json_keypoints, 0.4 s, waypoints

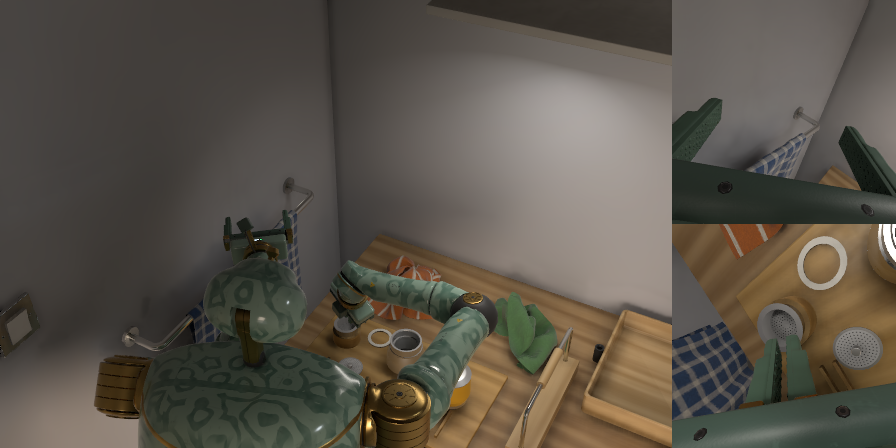R 570 -71 122, 40 13 -91, -63 -68 -37, 7. L 522 112 432, 95 29 -7, 29 -96 2, 110. Base. Camera -824 -339 1546, 76 16 -63, 17 -98 -4
{"right": {"points": [522.8, -86.7, 231.1, 579.1, -62.3, 127.1, 561.9, -80.7, 117.0]}, "left": {"points": [407.1, 77.5, 440.4, 540.6, 50.0, 433.2, 502.8, 174.3, 430.7]}, "base": [0.0, 0.0, 0.000]}

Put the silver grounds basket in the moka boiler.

{"right": {"points": [569.1, -68.0, 221.6, 598.7, -52.7, 105.4, 578.8, -72.7, 101.2]}, "left": {"points": [407.5, 77.7, 439.9, 541.0, 50.2, 432.5, 503.2, 174.5, 430.1]}, "base": [0.1, -0.2, 0.000]}
